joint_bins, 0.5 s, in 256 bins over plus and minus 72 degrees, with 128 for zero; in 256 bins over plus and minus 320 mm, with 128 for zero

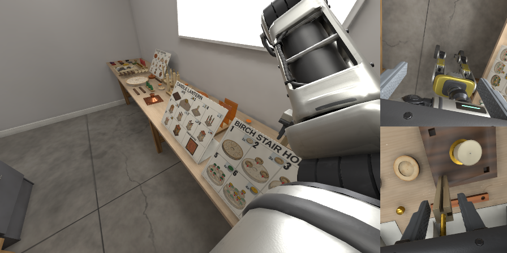R joints 124 29 112 103 62 48 -25, 183 -593 984, 0 0 -100, -100 0 0, 44. L joints 156 32 -105 85 145 -115 59, 306 152 1407, 0 0 -100, 0 -100 0, 110. Torso joints 488. Base. Head -35 40. Camera 110 -49 1371, 63 -44 -64, -57 -82 0

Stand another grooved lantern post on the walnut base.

135 117 113 129 119 143 133 101 128 128 128 128 128 128 128 255 128 128 128 128 128 128
